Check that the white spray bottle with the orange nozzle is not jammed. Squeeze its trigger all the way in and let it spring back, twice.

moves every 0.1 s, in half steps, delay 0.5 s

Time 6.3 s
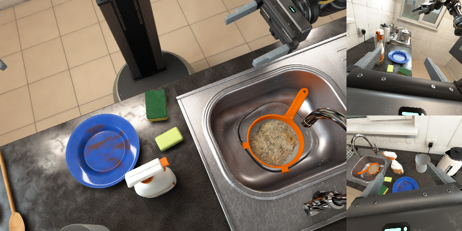C569 R411591296560551439430496428110e310547359 L526621336409507458458498591110e587638426

hold
L492498496502496500500
L482496489506490500500
L469494481510482500500
L457492472514474499500
L449492466516470499500
L449492464516468499500
L447492464516468499500
L447492464518468499500
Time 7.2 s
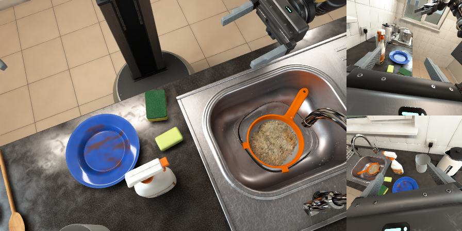C569 R411591296560551439430496428110e310547359 L523620334412508454453495588110e587639425

L447492464518468501500
L447494464518466501500
L447496464518466499500
L449496464516468499500
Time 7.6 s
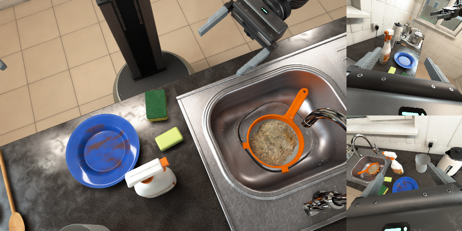C569 R411591296560551439430496428110e310547359 L513619327424515437436486575110e583642420

L449496462518468499500
L449496462518468499500e460406390
L451496462518466499500e462370393
L451498464518466499500e452346396
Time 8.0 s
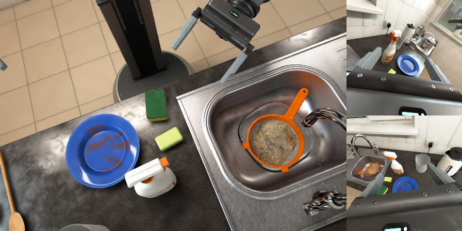C569 R411591296560551439430496428110e311547359 L502618319440524424420477556110e579641406

L453500464518468499500e431338407
L453502462518468499500e415330419
L455504460520466499500e396334434
L457504460520466499500e386348452
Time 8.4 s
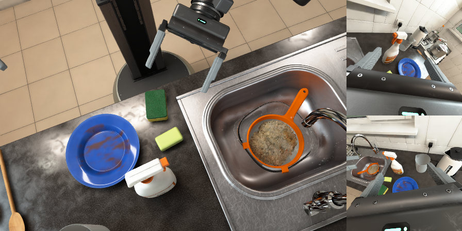C569 R411591296560551439430496428110e311547360 L491617311459535416410472532110e571628385

L459508461518466499500e383374468
L464512457518466499500e379406476
L470520455518468499500e387432484
L476524457518470499500e398452490
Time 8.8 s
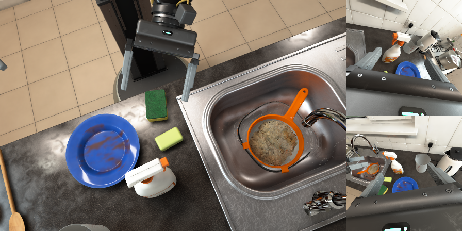C569 R411591296560551439430496428110e311547359 L481617303480546413405470507110e557596365

L485526463516474501500e416464497
L495524472512480500500e438476500
L501518482508488500500e464488501
hold
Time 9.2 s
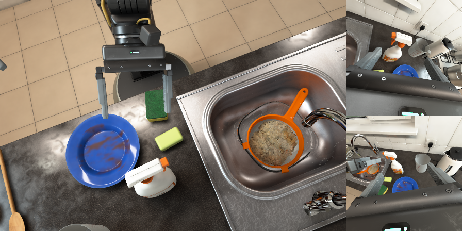C569 R411591296560551439430496428110e311547359 L472619294501557418406472480110e533569357

hold
hold
L500504498
L503518482e494498500
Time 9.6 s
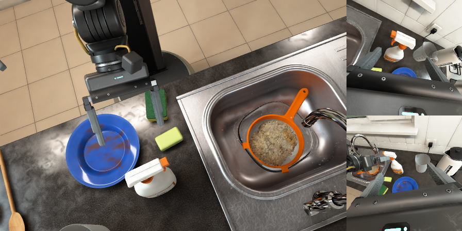C569 R410591296560551439430496428110e311547360 L470624286516564425411476461110e515561356

L507534464502500502500e494504498
L514546450
L514554442e505556482
L514556440
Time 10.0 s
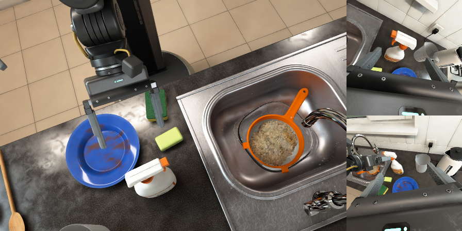C569 R411591296560551439430496428110e310548360 L470625286516565426412476460110e513561356

L514552442
L510542452
L507532464
L503518482
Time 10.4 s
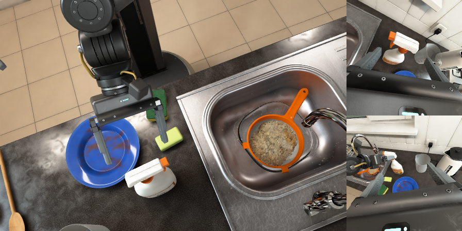C569 R410591297560551439430496428110e310547359 L472631279516566426412476460110e512563355

hold
hold
L500500500498500500460
L500500500500500500460
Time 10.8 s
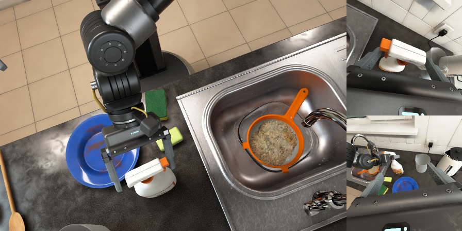C569 R411591296560551439430496428110e311547359 L475642266516566427412476459110e510574352

L500500502500500500460
L500498500500500500462
hold
hold
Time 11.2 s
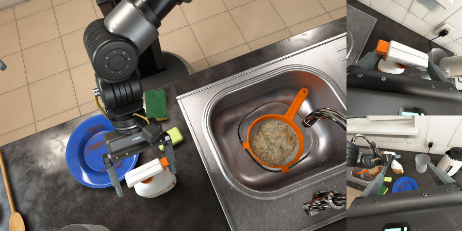C569 R411591296560551439430496428110e310547359 L475644265515566426412476460110e510576351

L502500502
hold
hold
hold
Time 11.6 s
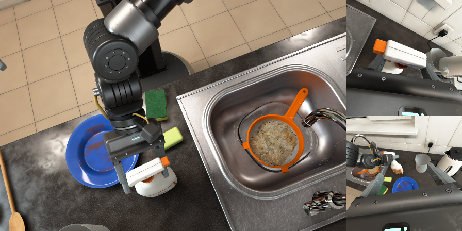C569 R411591296560551439430496428110e310547359 L474644265515565426412475460077e510576351

L502500500502500498533
hold
hold
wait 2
L500500502
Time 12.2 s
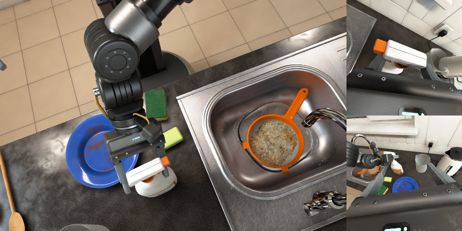C569 R411591296560551439430496428110e310547359 L475644265515565426412475460077e510576351

L502500502498500500460
L502500500498500500460
L500500500500500500460
L498500500502500500470
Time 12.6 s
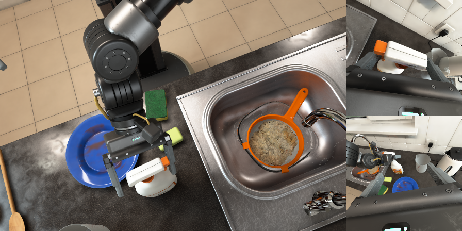C569 R411591296560551439430496428110e310547359 L475644265515566426412476460110e510576351

hold
hold
hold
hold
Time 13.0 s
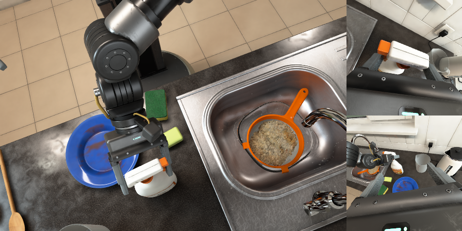C569 R411591296560551439430496428110e310547359 L475644265516565426412475460085e510576351

hold
hold
L502502502
hold
hold
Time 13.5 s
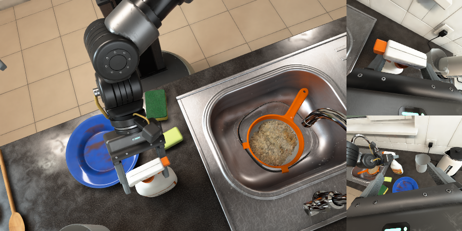C569 R411591296560551439430496428110e310547359 L475644265515565426412475460077e510576351

L502502502502500498500
hold
L502502500502500498533
hold
hold
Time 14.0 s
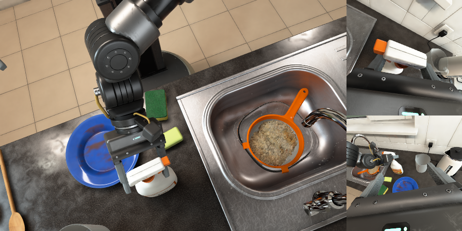C569 R411591296560551439430496428110e310547359 L475644265515565426412474460077e511576351

hold
hold
hold
L500496504
L497486516
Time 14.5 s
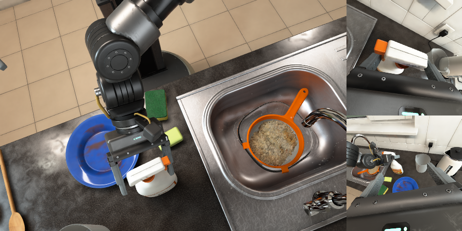C569 R411591296560551439430496428110e310547359 L475644265515565426412475460097e511577351

L495474530
L492458548
L488444562
L487436572
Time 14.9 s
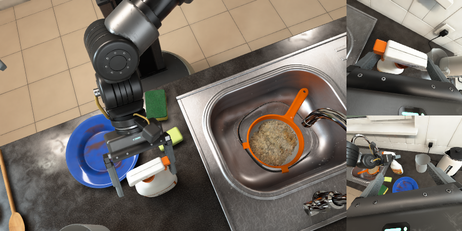C569 R411591296560551439430496428110e310547359 L475644265515566426412476460110e510577351

L485432576e499424526
L485434574e485408533
L488442568e479406539
L490454556e477420539
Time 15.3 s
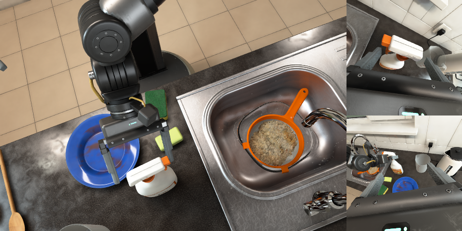C569 R411591296560551439430496428110e310547359 L474637272515565426412475460110e512572352

L493466540e479438535
L497482520e487466520
Le496486508
hold
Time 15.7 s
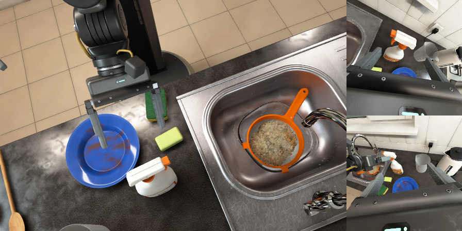C569 R411591296560551439430496428110e310547359 L471625286515565426412475460110e512557357

hold
hold
hold
L498498502
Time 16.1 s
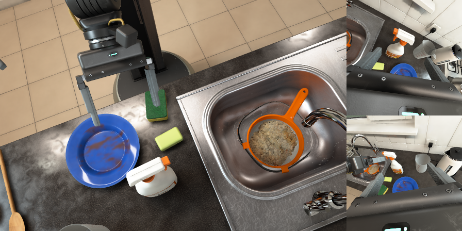C569 R411590297560551439430496428110e310547360 L469618295515565426412475460110e508544364

L498498502
hold
hold
hold
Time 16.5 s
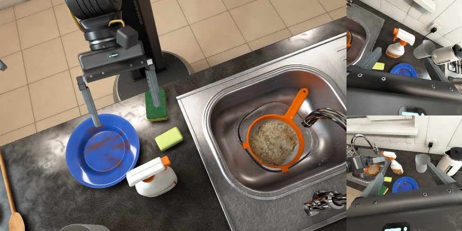C569 R411591296560551439430496428110e310547359 L469618294515566426412475460110e508544364

hold
hold
hold
hold
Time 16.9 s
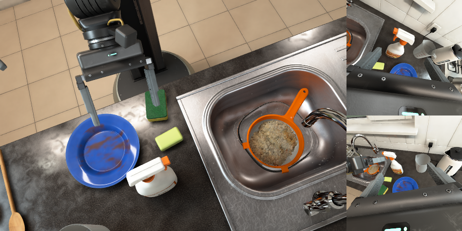C569 R411591296560551439430496428110e310547360 L469618295515566426412475460110e508544364

hold
hold
hold
hold
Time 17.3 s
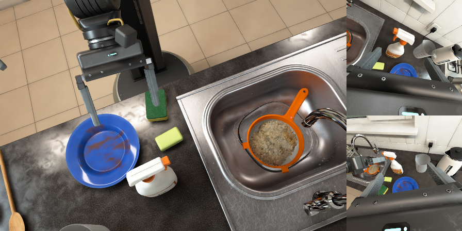C569 R411591296560551439430496428110e310547360 L469618295515566426412475460110e508544364

hold
hold
hold
hold
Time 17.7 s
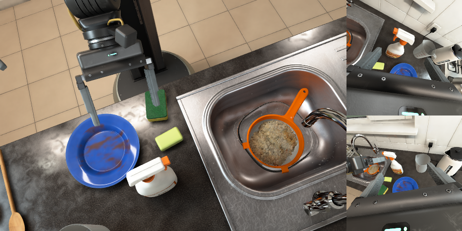C569 R411591296560551439430496428110e310547360 L469618295515566426412475460110e508544364

done
